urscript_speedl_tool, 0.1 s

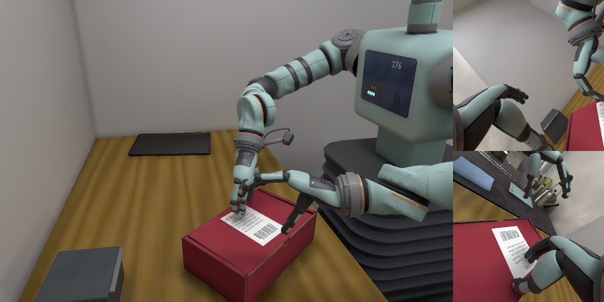R 41 382 588, 0 100 0, -38 0 -93, 41, tips 13 12 105, 18 65 105, 4 65 106. L 64 297 438, -70 71 9, 70 71 -10, 81, tips 13 11 103, 18 -89 104, 3 -89 105. Base. Camera 481, 0 40 91, 100 0 0

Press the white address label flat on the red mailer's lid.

speedl(in_tool([-0.009, -0.004, 0.038, 0.00, 0.00, 0.00]), a=5) # right
rq_move(130) # right
set_thumb([0.000, 0.000, 0.000]) # right
set_index([0.000, 0.000, 0.000]) # right
set_middle([0.000, 0.000, 0.000]) # right
speedl(in_tool([-0.082, -0.045, -0.008, 0.00, 0.00, 0.00]), a=5) # left
rq_move(0) # left
set_thumb([0.000, 0.000, 0.000]) # left
set_index([0.000, 0.000, 0.000]) # left
set_middle([0.000, 0.000, 0.000]) # left
set_base([0.000, 0.000, 0.00])
